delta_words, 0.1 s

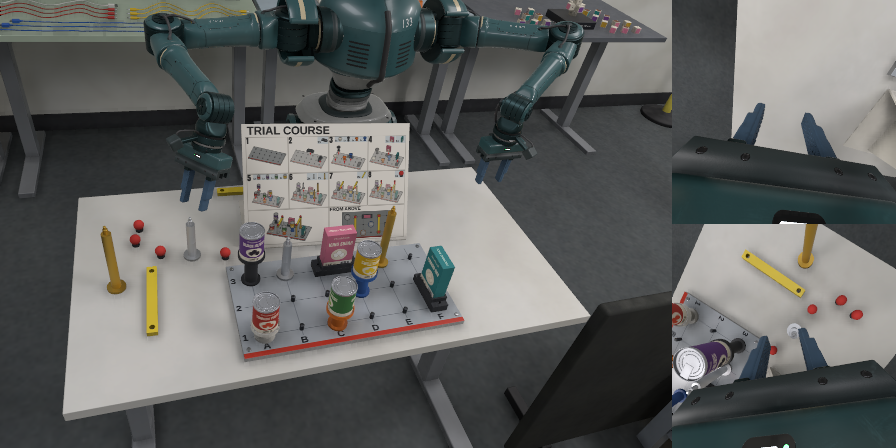R -214 760 918, -18 92 -33, -87 0 48, 40. L 514 793 1174, 0 100 1, -95 0 -31, 52. Base. Camera 934, 8 65 76, 99 -12 0

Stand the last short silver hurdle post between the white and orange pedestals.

R left 13 down 19 away 2 tipnear 1 ccw 1 tipleft 1 L right 0 B500500500
